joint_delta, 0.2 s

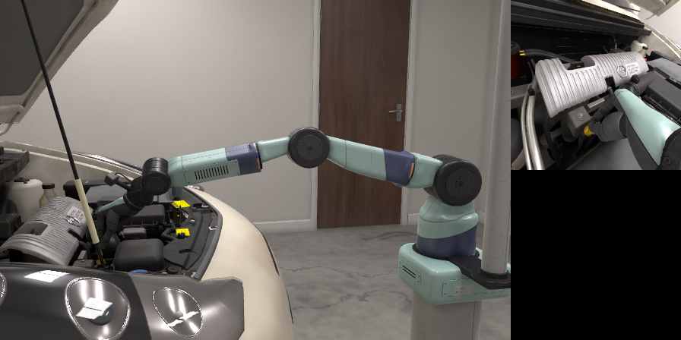R joints -82 77 5 23 -28 39 67, 159 884 820, -20 34 -92, 80 59 5, 0, tips 15 40 124, 17 50 125, 6 45 66, -10 42 58, -22 41 53. Camera -1082 713 1211, 97 -18 -17, -19 -98 0

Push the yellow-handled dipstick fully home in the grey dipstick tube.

R496515496485498508502500t500504498i500499499m500499502r500500502l501500501
